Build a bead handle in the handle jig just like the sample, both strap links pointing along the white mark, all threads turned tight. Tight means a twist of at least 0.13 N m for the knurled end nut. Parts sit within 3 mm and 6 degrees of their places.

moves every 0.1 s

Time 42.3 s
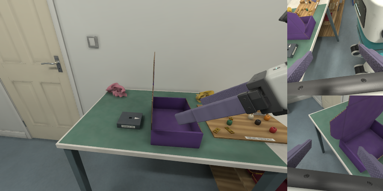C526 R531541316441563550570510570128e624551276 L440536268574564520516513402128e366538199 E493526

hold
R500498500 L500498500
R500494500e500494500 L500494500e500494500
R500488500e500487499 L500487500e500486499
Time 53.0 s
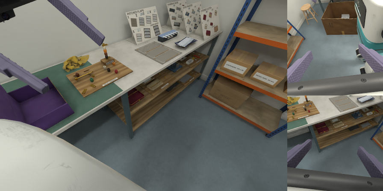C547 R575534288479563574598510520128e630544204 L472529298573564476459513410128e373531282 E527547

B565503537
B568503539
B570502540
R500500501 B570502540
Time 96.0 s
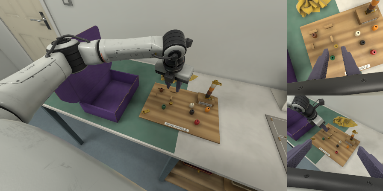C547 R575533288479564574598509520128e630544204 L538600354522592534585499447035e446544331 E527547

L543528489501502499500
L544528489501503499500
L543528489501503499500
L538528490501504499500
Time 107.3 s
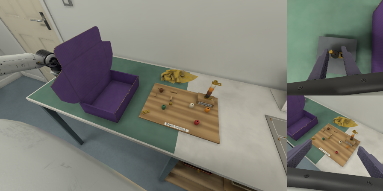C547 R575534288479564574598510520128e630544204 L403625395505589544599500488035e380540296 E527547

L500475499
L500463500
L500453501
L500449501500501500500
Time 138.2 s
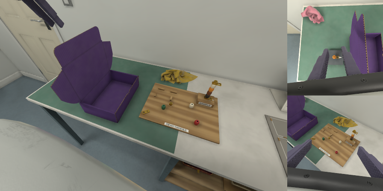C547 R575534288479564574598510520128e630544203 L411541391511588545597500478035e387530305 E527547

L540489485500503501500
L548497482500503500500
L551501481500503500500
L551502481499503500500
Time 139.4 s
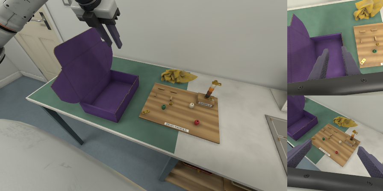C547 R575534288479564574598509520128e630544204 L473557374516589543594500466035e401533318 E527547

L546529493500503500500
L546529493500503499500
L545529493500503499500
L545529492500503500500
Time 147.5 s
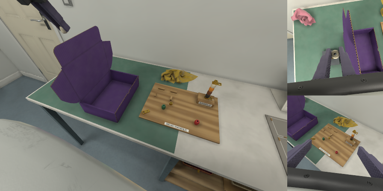C547 R575533288479563574598510520128e630544204 L416548390515589543594500467022e385532303 E527547

L484550506500497500500
L484550506
L484550506500498499500
L484549506500496500500
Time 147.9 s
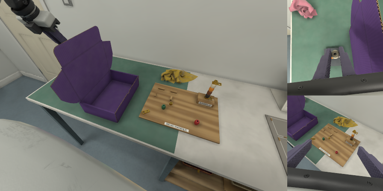C547 R575533288479563574598510520128e630544204 L409570392514589543596500470022e379535295 E527547

L486548505501494500500
L489543504501493500500
L492535503500491500500
L495525501500492500500
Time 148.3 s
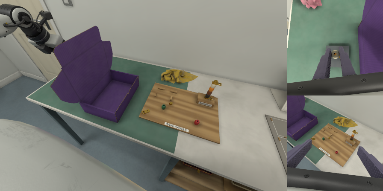C547 R575533288479563574598510520128e630544204 L404589394509589545598500481022e377535292 E527547

L498515500500494500500
L499507500500496500500
L500503500
L500501500
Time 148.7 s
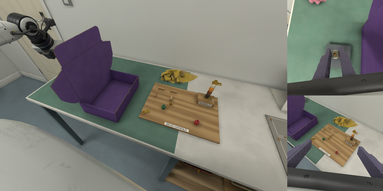C547 R575534288479563574598510520128e630544204 L403593394506589545599500487022e377536292 E527547

hold
hold
L500502500
L500505500
L500507500
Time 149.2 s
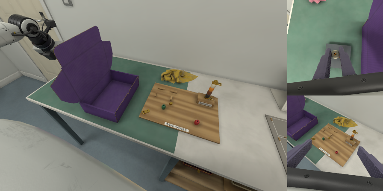C547 R575533288479563574598510520128e630544204 L403595394506589545599500487022e377536292 E527547

L500507501
L500507501
L500507500
L500505499
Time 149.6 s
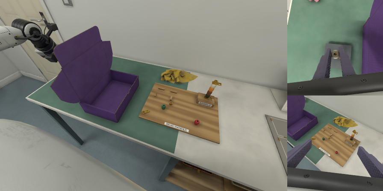C547 R575534288479563574598510520128e630544204 L403598394506589545599500487022e377536292 E527547

L500503500
hold
hold
hold
L500505500
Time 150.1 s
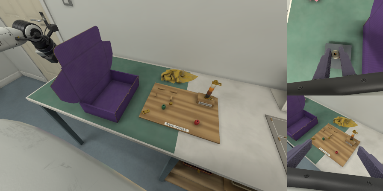C547 R575534288479563574598510520128e630544204 L403598394506589545599500487022e377536292 E527547

L500511500
L500516500
L500517500
L500512500
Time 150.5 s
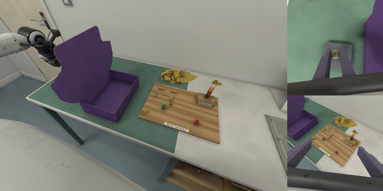C547 R575534288479563574598510520128e630544204 L403605395506589545599500487022e378536292 E527547

L500506500500499500513
hold
hold
hold
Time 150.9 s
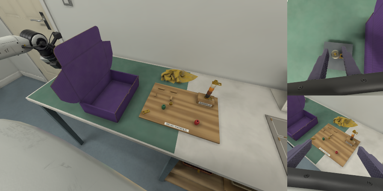C547 R575534288479563574598510520128e630544204 L403606395506589545599500488035e378537292 E527547

hold
hold
L500495500
L500487500500501500495
L500475499
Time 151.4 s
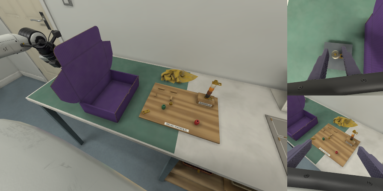C547 R575534288479564574598510520128e630544204 L403604395506589545599500487035e378536292 E527547

L500464499500501500500
L500454499499502501500
L501449499498504502500
L501447500497506502500
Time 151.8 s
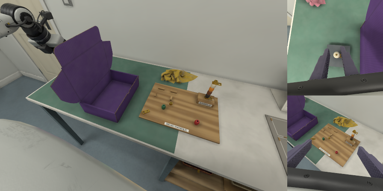C547 R575534288479563574598509520128e630544204 L403584394506589544599501484030e378535293 E527547

L501447499497507502500e512497517
Re501499498 L502447499497507502500e513493519
L501447499497506502500
L502447499497506502500
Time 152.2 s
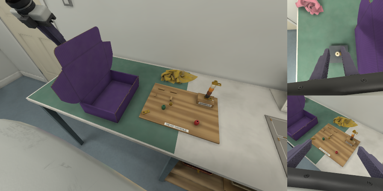C547 R575534288479563574598509520128e630544203 L404561394509591540596502474030e384534302 E527547

L504451498497507503500
L511458495498507503500
L519467492498507503500
L530479488497507503500
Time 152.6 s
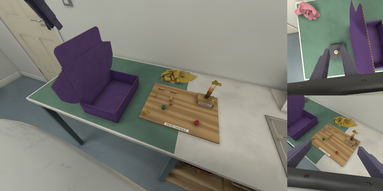C547 R575534288479564574598509520128e630544203 L409542391509593535593505463030e393528311 E527547

L541490484497506502500
L547497481497506502500e506498504
L549501480497507502500e505493503
L550503480497507502500e506492503
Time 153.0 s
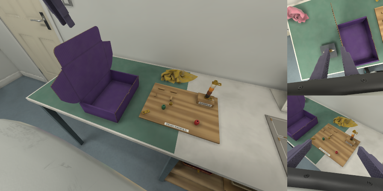C547 R575534288479564574598510520128e630544203 L428539383509595530588506454030e396525313 E527547

L549507481497507501500e508494506
L544515481497507501500e507500506
L540524482496508501500e505505505
L536533484496508501500e503510504
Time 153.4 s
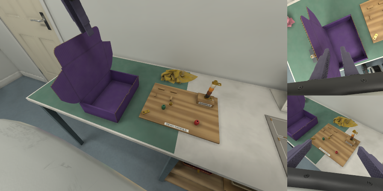C547 R575534288479564574598510520128e630544203 L448546375509596525583507444030e399525315 E527547

L534539485497507501500e503511504
L532542485497507502500e501511502
L531541485497507501500
L531541485497507501500
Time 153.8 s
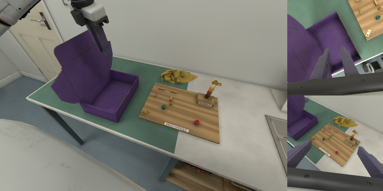C547 R575534288479564574598510520128e630544203 L462563369508598520576507435030e400529317 E527547

L531542485497507502500
L532541485497507502500
L532541485497507501500
L531541485497507501500
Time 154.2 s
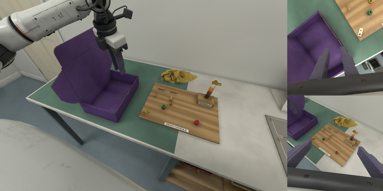C547 R575534288479564574598510520128e630544203 L476582362507599515568506427030e406535321 E527547

L531541485497507501500
L531541485497507501500
L531541485498507502500
L531541485498507502500
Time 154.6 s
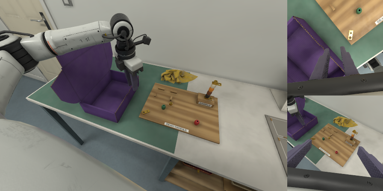C547 R575534288479564574598509520128e630544203 L490600355505599510560505420030e415541325 E527547

L531540485497507501500
L528540486497508502500
L524538488497509502500
L517532491497510502500
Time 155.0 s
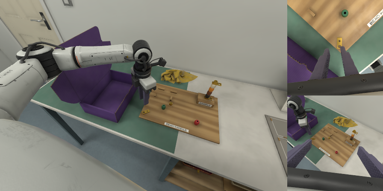C547 R575534288479564574598509520128e630544203 L502618349503600504550503413030e427549328 E527547

L509526494497510502500
L504517497497507502500
L501510499498505501500
L500504500
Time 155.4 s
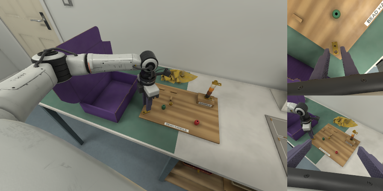C547 R575534288479564574598510520128e630544203 L505626348500600500539500408030e432552329 E527547

hold
hold
hold
L500502500
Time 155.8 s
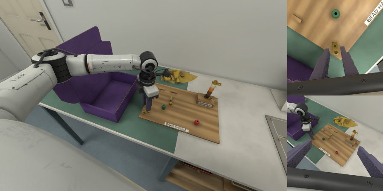C547 R575534288479563574598510520128e630544203 L505627348500600500539500408030e432552329 E527547

L500506500
L500512500
L501516500
L500517500
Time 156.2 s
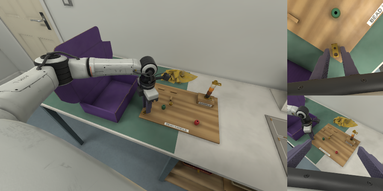C547 R575534288479564574598510520128e630544203 L505632348500600500539500408030e433554328 E527547

L500516501500501500500
L500512500
L501508500
hold
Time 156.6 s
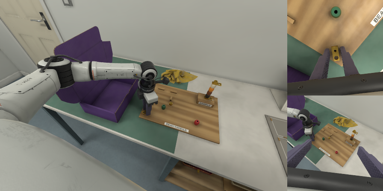C547 R575534288479563574598510520128e630544203 L505637348500600500538500408030e433557328 E527547

L500501500
hold
hold
L500501500500500500470
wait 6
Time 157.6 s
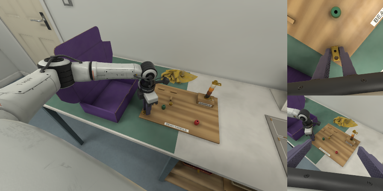C547 R575534288479563574598510520128e630544203 L505637348500600500538500408017e433557328 E527547

hold
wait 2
L499498500
L499492500
L499480500500498500500
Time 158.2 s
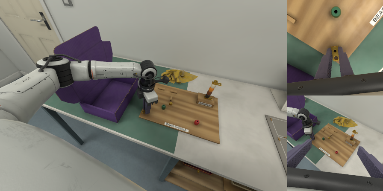C547 R575534288479564574598510520128e630544203 L505634348500600500538500408017e433556328 E527547

L497468500500496500500
L492458500500493500500
L487452500500489500500
L484449500499487501500
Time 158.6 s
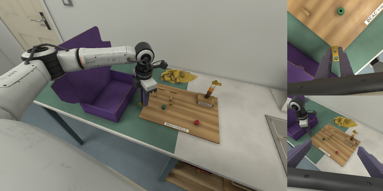C547 R575534288479563574598510520128e630544203 L501615348501600501550500414017e428549329 E527547

L482449500499485501500
L481449500499484500500
L481449500500484500500
L481448500500484501500
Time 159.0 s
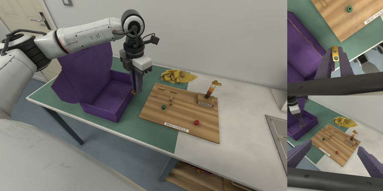C547 R575534288479563574598510520128e630544203 L492592348501600501569500428017e421540328 E527547

Re500500500 L481449500499483501500e490472497
L481449500499483501500e490463495
L481449500499484500500e489459492
L481449499500484500500e488460489
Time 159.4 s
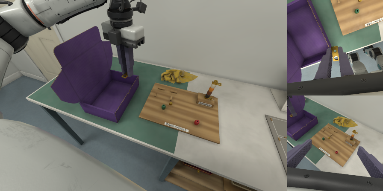C547 R575534288479563574598510520128e630544204 L484570348500600500585500448017e416526325 E527547

L481448499500484500500e491462488
L481449500500484501500e493462486
L480451501500484501500e494463484
L476458504500484500500e491468482
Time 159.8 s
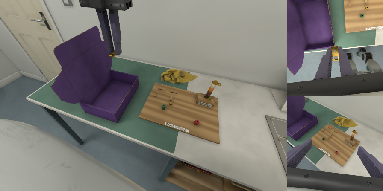C547 R575534288479563574598510520128e630544203 L475548348500600500596500471017e412509319 E527547

L470468508500484500500e488474481
L462479512500483500500e483482480
L455490516500483500500e480493483
L451497519500484501500e480504488
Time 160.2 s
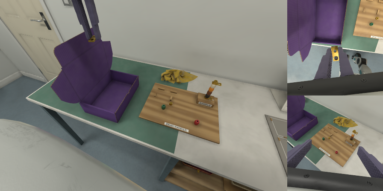C547 R575534288479563574598510520128e630544204 L457540354501600500600499496017e404502310 E527547

L449500520500484501500e482509492
L449500520500484501500e484510493
L449500520500484501500e487507493
L449500520501484501500e489503492
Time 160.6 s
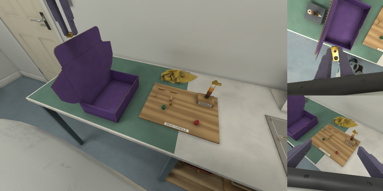C547 R575534288479563574598510520128e630544204 L435540362501600499598499520017e397506307 E527547

L449500520501484501500e492500493
L449500520500484501500e497499496
L449500520500484501500e501499500
L452503520501484502500
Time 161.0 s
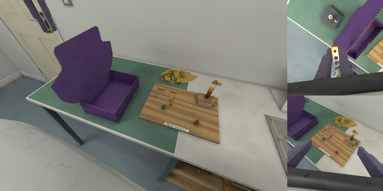C547 R575534288479563574598510520128e630544203 L412540370502600499590499544017e395505305 E527547

L456508518501484502500
L465517515500484501500
L477530512500484501500
L488542508501484502500
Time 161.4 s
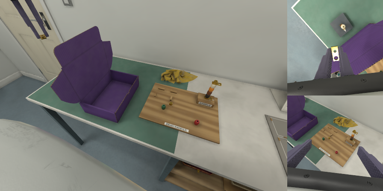C547 R575534288479563574598510520128e630544204 L399550376500600499576500565017e395509307 E527547

L496550504501484501500
L500553502500484500500
L501554502500484499500
L502554503501484499500
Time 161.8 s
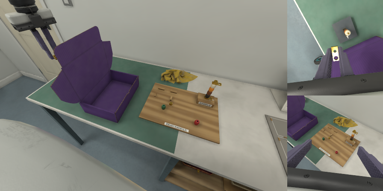C547 R575534288479564574598510520128e630544204 L399574377500600500558500582017e389519305 E527547

L502552504501484500500e493522499
L503546509500484500500
L505538516500485500500
L507527523501487500500e518504520
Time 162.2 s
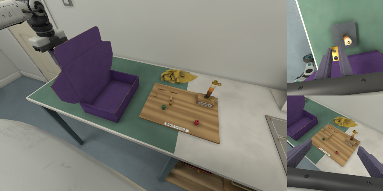C547 R575534288479563574598509520128e630544203 L400593382500600499537501593017e390525307 E527547

L509517527501489500500
L508509524501492500500
L506504517501495500500
L503501509
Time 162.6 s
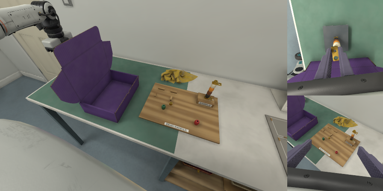C547 R575534288479564574598510520128e630544204 L403597391500600500527500596017e399526316 E527547

L501500505
hold
L500500501500499500500
hold
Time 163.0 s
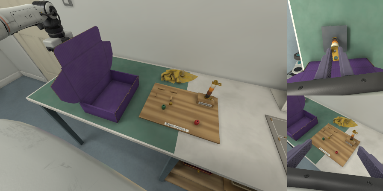C547 R575534288479563574598510520128e630544204 L403597392500600500526500597017e401526317 E527547

hold
L500502499
L500504500
L500506500
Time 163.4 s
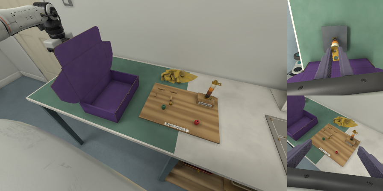C547 R575534288479563574598510520128e630544204 L403598392500600500526500597017e401527317 E527547

L500507500
L500508499
L500507500
L500505500
